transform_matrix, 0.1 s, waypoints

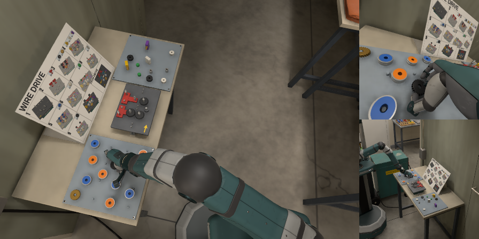R 336 558 860, -19 23 -96, 77 64 0, 30, tips 16 16 107, 16 78 108, 6 43 74. Base. Camera 138 330 1827, 39 -5 -92, -2 -100 5
matrix: -0.611 0.769 -0.187 0.336 0.735 0.639 0.227 0.558 0.294 0.001 -0.956 0.860; gripper: 0.030; thumb: 0.016 0.016 0.107; index: 0.016 0.078 0.108; middle: 0.006 0.043 0.074
base: 0.000 0.000 0.000

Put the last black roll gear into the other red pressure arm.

matrix: -0.605 0.774 -0.185 0.336 0.739 0.633 0.232 0.558 0.297 0.003 -0.955 0.861; gripper: 0.022; thumb: 0.016 0.021 0.107; index: 0.016 0.073 0.108
base: -0.001 0.000 0.000
